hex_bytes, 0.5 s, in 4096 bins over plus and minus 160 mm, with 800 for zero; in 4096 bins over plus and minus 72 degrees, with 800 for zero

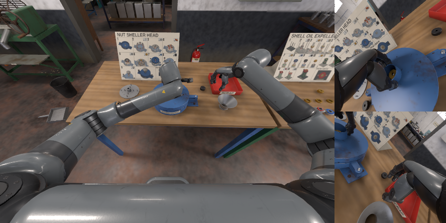R 286 431 497, 0 100 -1, -38 1 93, 48, tips 16 14 124, 26 79 125, 6 79 125, -13 40 67. L 19 460 479, 0 100 0, 7 0 -100, 46, tips 17 -16 124, 26 -78 124, 6 -78 124, -13 -40 64. Base. Head 0 54. Camera 552, 0 81 58, 100 0 0

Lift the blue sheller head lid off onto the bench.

8008008008008008007E78008008008008008008008008008008008007FA7FF5C4800800800ADB8008008008008127FE8008137FA7FF7FF7D3800800800800800
